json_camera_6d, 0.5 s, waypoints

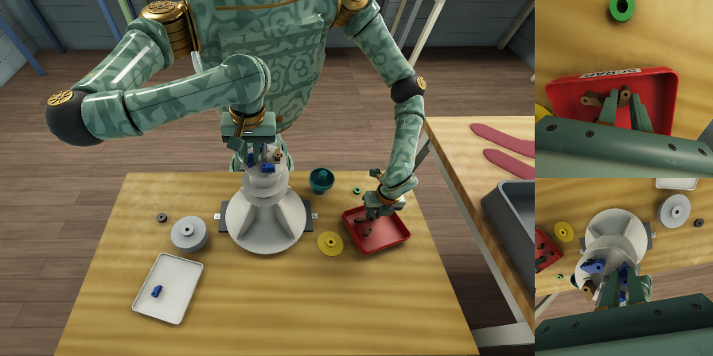R -40 -51 608, 0 58 82, -100 0 -1, 13. L 359 125 856, 2 58 81, 100 0 -2, 20. Base. Camera 794, -1 -59 -81
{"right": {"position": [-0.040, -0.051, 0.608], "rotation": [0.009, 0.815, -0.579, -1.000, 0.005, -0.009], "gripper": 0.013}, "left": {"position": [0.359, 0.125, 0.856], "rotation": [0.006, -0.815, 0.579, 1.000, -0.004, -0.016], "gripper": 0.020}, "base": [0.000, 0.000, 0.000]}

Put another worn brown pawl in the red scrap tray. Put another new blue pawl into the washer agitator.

{"right": {"position": [-0.040, -0.049, 0.610], "rotation": [0.009, 0.814, -0.581, -1.000, 0.004, -0.009], "gripper": 0.028}, "left": {"position": [0.359, 0.125, 0.856], "rotation": [0.005, -0.818, 0.576, 1.000, -0.004, -0.014], "gripper": 0.020}, "base": [0.000, 0.000, 0.000]}
